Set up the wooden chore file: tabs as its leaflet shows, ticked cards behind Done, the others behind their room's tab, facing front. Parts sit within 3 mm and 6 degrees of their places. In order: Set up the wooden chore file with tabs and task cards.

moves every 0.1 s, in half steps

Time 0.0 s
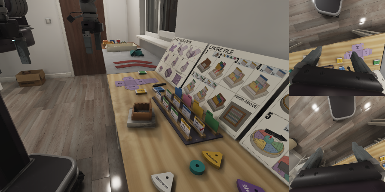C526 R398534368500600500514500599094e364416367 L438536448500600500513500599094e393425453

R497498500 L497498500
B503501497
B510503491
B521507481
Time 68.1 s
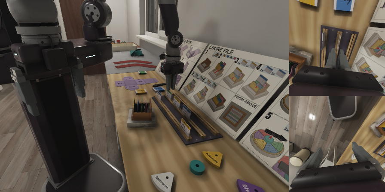C526 R450544330500600500562500579094e421425346 L530579430500600499596501527013e501457432

L498510501
L500504500
hold
L498500501
hold
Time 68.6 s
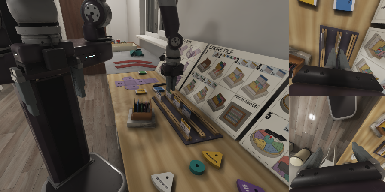C526 R450544330500600500562500579094e421425346 L531581430500600500596500527013e502459432

hold
L497498500
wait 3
L498508501
L498518501
L496518501
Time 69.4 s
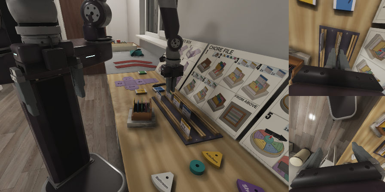C526 R449544330500600500562500579094e421425346 L530583430500600500596500527013e503460432

L498510501
hold
hold
hold
L497498500500500500487
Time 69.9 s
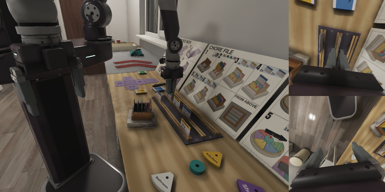C526 R449544330500600500562500579094e421425346 L530584430500600500596500527013e504462432

hold
hold
hold
L497494500
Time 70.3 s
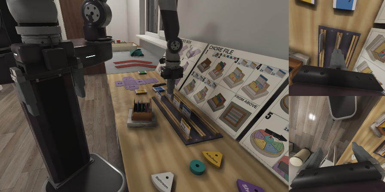C526 R450544330500600500562500579094e421425346 L530584430500600500596500527000e504462432

L497488500
L497476500
L497464500
L496450498500502497500
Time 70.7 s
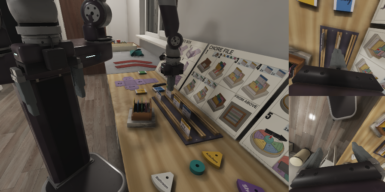C526 R450544330500600500562500579094e421425346 L530579430500600500596500527000e502458432

L495438497500506497500
L487428485500510500500
L471422467500514500500
L456430446500516500500
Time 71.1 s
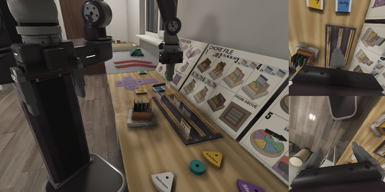C526 R450544330500600500562500579094e421425346 L527564425502600500598498520000e493447430

L443452430500516500500
L437476420500516500500
L433490415500516500500
L431498414498516501500
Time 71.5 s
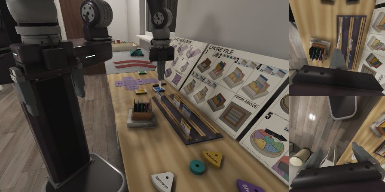C526 R449544330500600500562500579094e421425346 L514559408503600501600497508000e482440422

L433500415498516501500
L439500423498516501500
L447500432498514501500
L455502444497510500500
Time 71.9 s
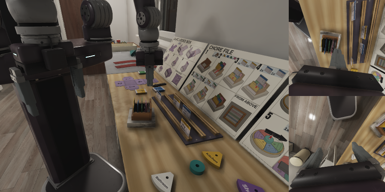C526 R449544330500600500562500579094e421425346 L502559393504600501600496498000e476439414

L464504455497508500500
L470504465498506501500
L478506474498504501500
L486506483498504501500
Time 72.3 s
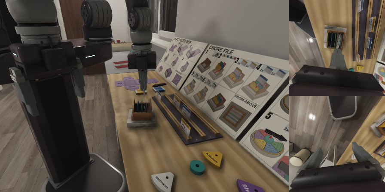C526 R449544330500600500562500579094e421425346 L497560386504600501600496494000e473440409

L492506491
L495506497
hold
hold
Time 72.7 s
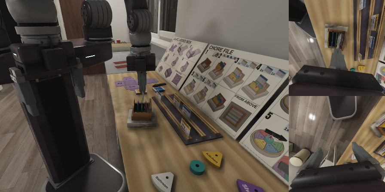C526 R449544330500600500562500579094e421425346 L497561385503600500600497493000e473441408

hold
hold
hold
L498512501
L498526501
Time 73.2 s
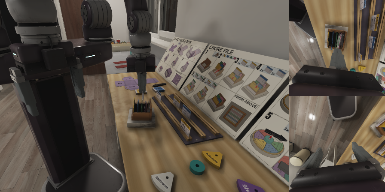C526 R449544330500600500562500579094e421425346 L496563386503600500600497493000e474442408

L498536501
Re502500499 L500540500e514534485
L498540501
L498532501
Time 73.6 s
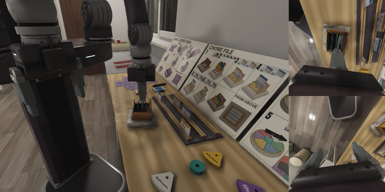C526 R449544330500600500562500579094e421425345 L496572386503600501600497493000e477448404

L498520501
L498510501
hold
L498500501
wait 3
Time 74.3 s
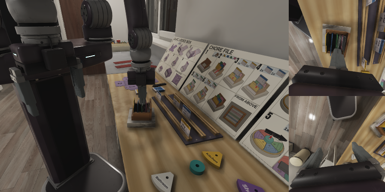C526 R449544330500600500562500579094e421425345 L497574385503600500600497494000e478451403

L498498501500500500513
hold
hold
hold
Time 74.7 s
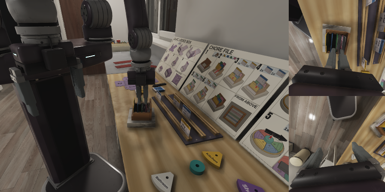C526 R449544330500600500562500579094e421425345 L497574386503600500600497494013e478451403

L498496501
L498488501
L502480509
L508478522500496500500
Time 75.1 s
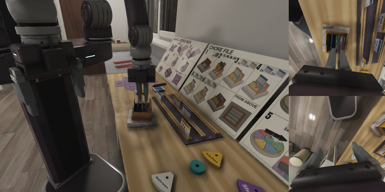C526 R449544330500600500562500579094e421425345 L497571387503600500600497494013e478449404

L520482541498490501500
L532488565498484501500
L540494584500482500500
L545496593501480502500
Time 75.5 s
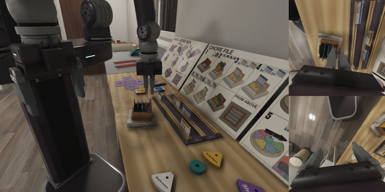C526 R449544330500600500562500579094e421425345 L504569401502600499600498505013e482446412

L545500596501480502500
L545506593501480502500
L540514584503480500500
L534522571503482500500
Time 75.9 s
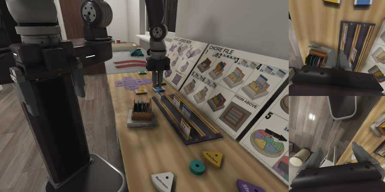C526 R449544330500600500562500579094e421425345 L513571419500600499598500519013e490447424

L526528554503486500500
L518530537502490499500
L511530522502492499500
L503526513502494499500
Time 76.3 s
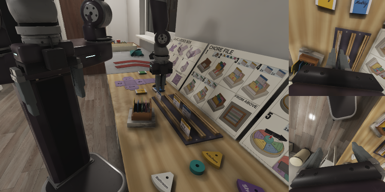C526 R450544330500600500562500579094e421425345 L517578426500600499597500526013e496453429

L500518506502496499500
L500510503
L498506501
hold
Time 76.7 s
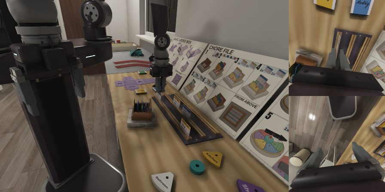C526 R450544330500600500562500579094e421425345 L517581426500600500596500527013e498455429

L497500500
hold
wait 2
L498508501
L498518501
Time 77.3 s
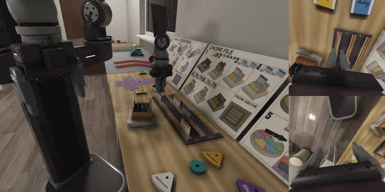C526 R449544330500600500562500579094e421425345 L517581426500600500596500527013e498456429

L498518501
L498510501
hold
L497500500
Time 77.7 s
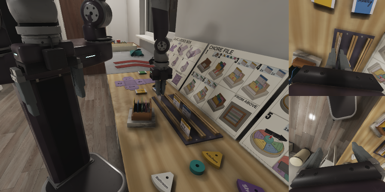C526 R450544330500600500562500579094e421425345 L517584426500600500596500527013e500459429

L497498500500500500487
hold
L500498500
hold
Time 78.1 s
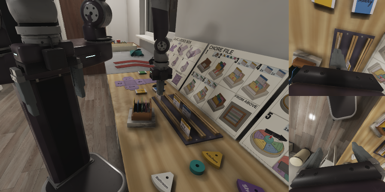C526 R450544330500600500562500579094e421425345 L517584426500600500596500527000e500459429

hold
L497492500
L497482500
L498470501
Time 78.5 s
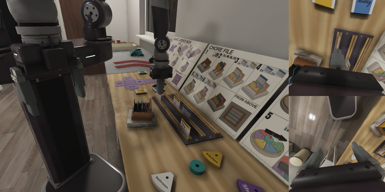C526 R450544330500600500562500579094e421425345 L517582426500600500596500527000e499457429

L496458501
L495444497500502500500
L492432491498506501500
L482422473500508503500e443444491
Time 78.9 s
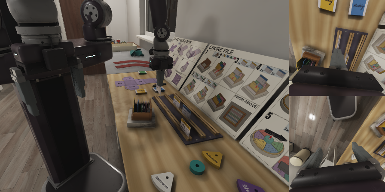C526 R450544330500600500562500579094e421425345 L516570425500600499597500525000e493448429

L470422449500510503500
L457442429500512503500
L449464412500512503500
L448486408500512503500
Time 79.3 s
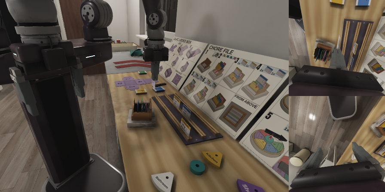C526 R449544330500600500562500579094e421425346 L508559409499600501599500517000e480439423

L446496406498512504500
L453500417497510503500
L459500427497508503500
L466500442497506503500
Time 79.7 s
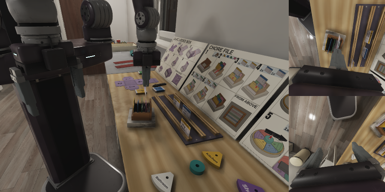C526 R449544330500600500562500579094e421425346 L499559393498600501599502510000e476439414

L474502454497504503500
L480504464497504503500
L484506475
L490506485498502501500
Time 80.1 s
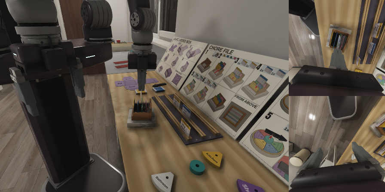C526 R449544330500600500562500579094e421425346 L495560386497600500600503508000e474440409

L493506492
hold
L498502501
hold
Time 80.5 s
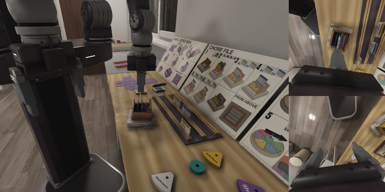C526 R449544330500600500562500579094e421425346 L495561386497600500600503507000e475441408

hold
hold
L497512500
L498524501
L498536501
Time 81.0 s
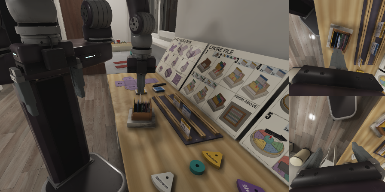C526 R449544330500600500562500579094e421425346 L495564385497600500600503507000e476443407

L498542501
L498540501
L500530500
L498518501
